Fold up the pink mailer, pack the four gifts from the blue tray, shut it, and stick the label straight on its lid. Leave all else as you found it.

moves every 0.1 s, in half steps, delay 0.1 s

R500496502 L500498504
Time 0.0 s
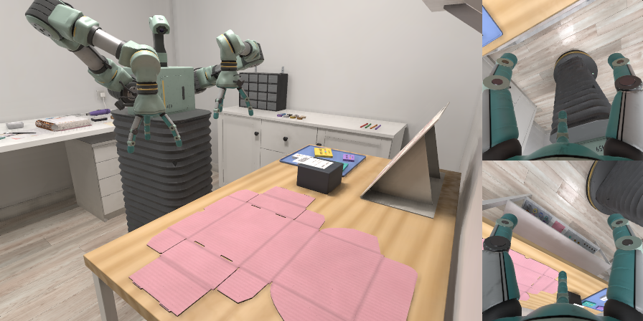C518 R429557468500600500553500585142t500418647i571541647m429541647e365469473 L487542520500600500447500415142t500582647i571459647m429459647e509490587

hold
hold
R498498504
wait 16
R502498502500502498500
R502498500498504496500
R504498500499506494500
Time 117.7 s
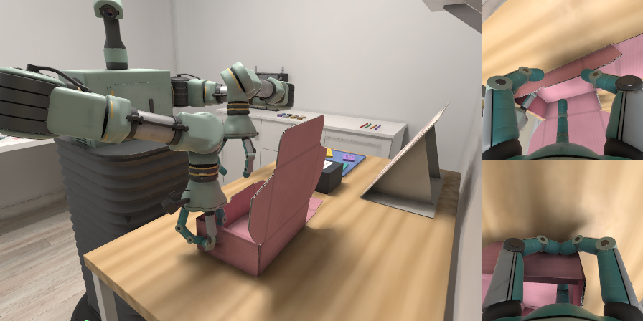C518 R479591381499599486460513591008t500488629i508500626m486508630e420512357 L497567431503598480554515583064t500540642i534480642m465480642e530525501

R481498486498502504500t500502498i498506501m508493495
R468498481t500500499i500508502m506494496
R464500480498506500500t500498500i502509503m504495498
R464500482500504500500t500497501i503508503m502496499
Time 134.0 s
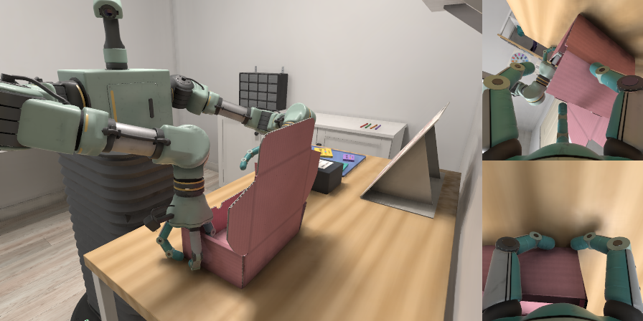C518 R472595376499599487462512592026t500478633i519511632m483510629e413515353 L511564427445541427561579499096t500556647i549472647m451472647e524557535

L491498491472500519500
L483506486480502514500
L480518482489502505500t500501500
L482530482
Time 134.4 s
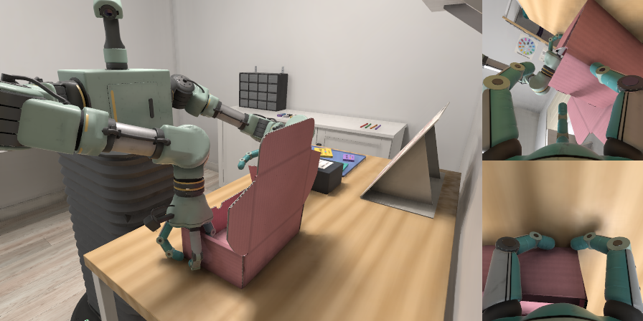C518 R472595376499599487462512592026t500478633i519511632m483510629e413515353 L509565425442526423554583488096t500556647i549472647m451472647e521565535

L490538485502500496500
L493534487512494497500
L494524485521486496500
Rm474512513 L492516483524482497500
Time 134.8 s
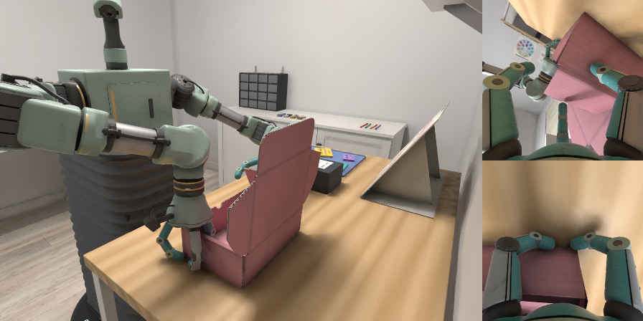C518 R472595376499599487462512592026t500478633i519511632m483510629e413515353 L508571423445532423556583494097t500556647i549472647m451472647e521566534

L492514483526480497500
L494512483526482497500
L494512483525482495500
L500514482516490486500
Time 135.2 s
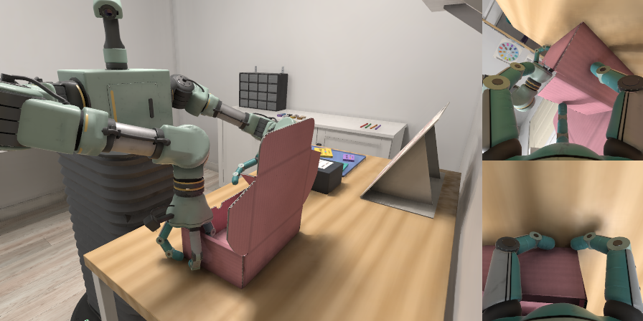C518 R472595376499599487462512592026t500478633i519511632m483510629e413515353 L507573421454543423557581511097t500557647i549472647m451472647e522562534

L504516480507500473500
L508518481500508464500
L508518483498510464500
L505512488499508476500m500501499
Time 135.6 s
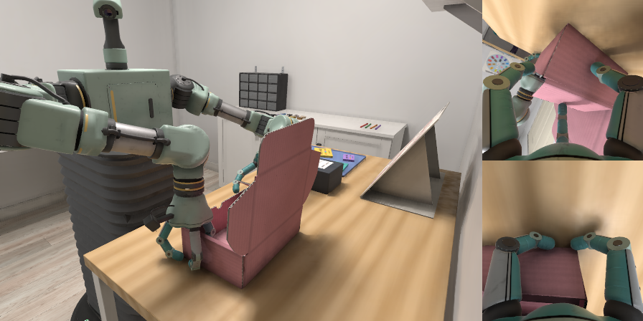C518 R472595375499599487462512592026t500478633i519511632m483510629e413515353 L509577417463554424572568514097t500557647i549472647m451471647e525559530

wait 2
L500500498
hold
L498500498502500498500t500497500i498501500m501501501
L496500498506500497500t500493500i492504500m510506501
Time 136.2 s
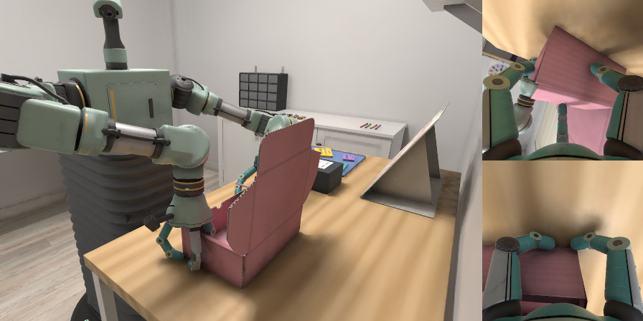C518 R472595375499599487462512592026t500478633i519511632m483510629e413515353 L509578417465556425575565513097t500556647i549472647m451471646e525558529

L494500497513500495500
L492500497517498494500i493504500
L492498497519498492500t500494500i493504500
L490498497519498492500t500494499i493504499m506503499
